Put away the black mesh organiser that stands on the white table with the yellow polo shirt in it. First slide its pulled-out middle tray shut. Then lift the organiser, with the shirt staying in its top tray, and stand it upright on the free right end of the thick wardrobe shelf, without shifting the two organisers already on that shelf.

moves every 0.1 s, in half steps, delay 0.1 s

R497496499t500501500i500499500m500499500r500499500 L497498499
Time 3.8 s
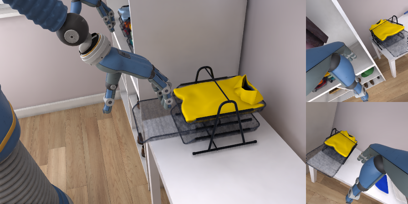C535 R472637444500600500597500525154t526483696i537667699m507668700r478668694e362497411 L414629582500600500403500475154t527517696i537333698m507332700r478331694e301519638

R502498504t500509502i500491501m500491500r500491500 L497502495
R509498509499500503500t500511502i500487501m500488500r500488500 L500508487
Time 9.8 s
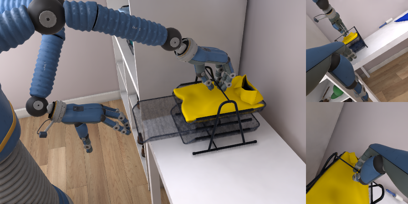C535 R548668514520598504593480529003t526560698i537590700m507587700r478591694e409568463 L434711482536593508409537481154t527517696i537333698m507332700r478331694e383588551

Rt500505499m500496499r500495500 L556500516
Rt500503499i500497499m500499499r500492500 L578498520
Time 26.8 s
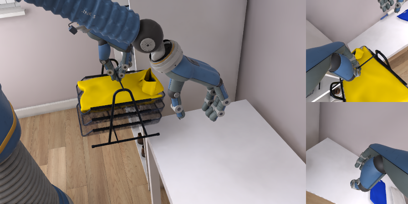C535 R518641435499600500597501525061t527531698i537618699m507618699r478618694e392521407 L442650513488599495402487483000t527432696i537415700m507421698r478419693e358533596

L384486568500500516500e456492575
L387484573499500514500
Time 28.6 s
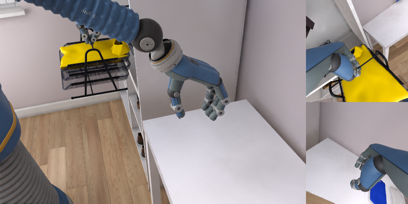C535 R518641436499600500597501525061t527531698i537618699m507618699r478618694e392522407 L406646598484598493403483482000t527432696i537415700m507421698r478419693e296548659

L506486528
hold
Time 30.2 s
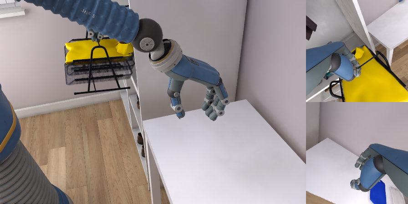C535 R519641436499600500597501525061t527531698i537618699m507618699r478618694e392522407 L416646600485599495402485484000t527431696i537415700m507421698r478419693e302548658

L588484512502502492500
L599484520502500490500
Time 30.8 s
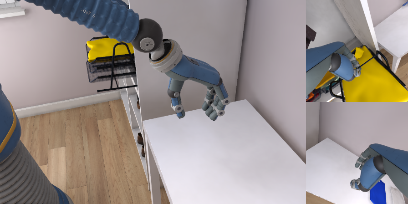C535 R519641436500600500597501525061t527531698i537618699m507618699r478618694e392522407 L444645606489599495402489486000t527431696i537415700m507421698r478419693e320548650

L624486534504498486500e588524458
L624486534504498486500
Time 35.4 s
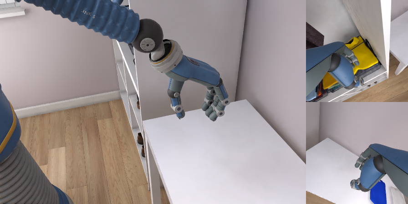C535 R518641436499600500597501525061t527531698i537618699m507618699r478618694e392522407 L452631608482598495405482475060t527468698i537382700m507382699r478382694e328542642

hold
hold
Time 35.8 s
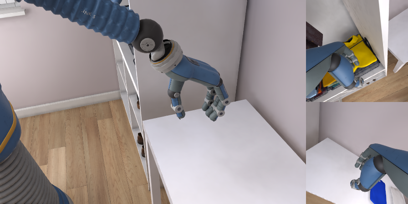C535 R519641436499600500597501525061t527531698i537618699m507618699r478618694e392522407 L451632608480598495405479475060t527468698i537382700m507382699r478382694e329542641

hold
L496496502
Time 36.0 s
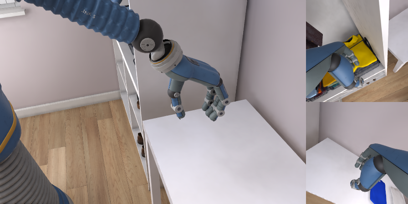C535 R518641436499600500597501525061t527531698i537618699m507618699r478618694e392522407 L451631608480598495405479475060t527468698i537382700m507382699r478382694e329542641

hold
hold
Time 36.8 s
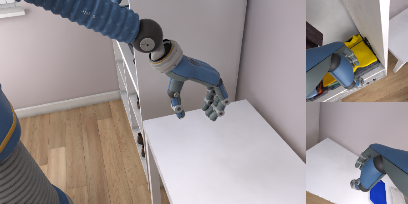C535 R518641436499600500597501525061t527531698i537618699m507618699r478618694e392522407 L451631608480598495405479475060t527468698i537382700m507382699r478382694e329542641

hold
hold
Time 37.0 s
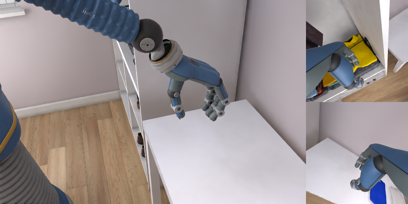C535 R518641436499600500597501525061t527531698i537618699m507618699r478618694e392522407 L451631608480598495405479475060t527468698i537382700m507382699r478382694e329542641

hold
hold
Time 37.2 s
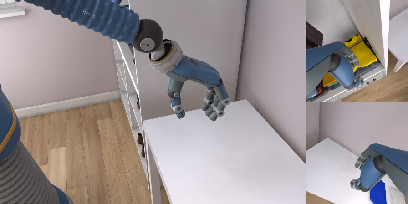C535 R518641436499600500597501525061t527531698i537618699m507618699r478618694e392522407 L451631608480598495405479475060t527468698i537382700m507382699r478382694e329542641

hold
hold
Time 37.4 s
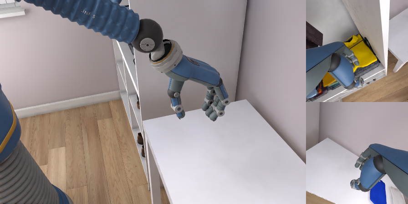C535 R518641436499600500597501525061t527531698i537618699m507618699r478618694e392522407 L451631608480598495405479475060t527468698i537382700m507382699r478382694e329542641

done
